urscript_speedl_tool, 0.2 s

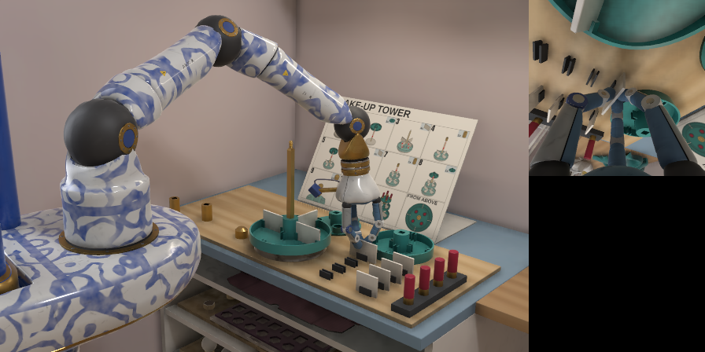R 203 578 1337, 10 99 -10, 70 0 71, 1, tips 0 -11 146, 6 4 146, -6 4 145. Camera 626, 0 31 95, 100 0 0

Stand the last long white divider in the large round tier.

speedl(in_tool([-0.001, 0.000, -0.008, 0.00, 0.00, 0.00]), a=5)
rq_move(205)
set_thumb([0.000, 0.034, -0.031])
set_index([-0.037, -0.021, -0.048])
set_middle([0.033, -0.023, -0.043])
